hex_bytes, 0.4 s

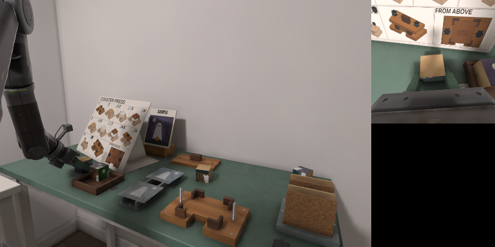R -406 343 815, 34 71 62, 88 0 -48, 47. Base. Camera 366, 0 20 98, 100 -1 0

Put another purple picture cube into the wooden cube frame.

8A887175E7BB807794A87800800800
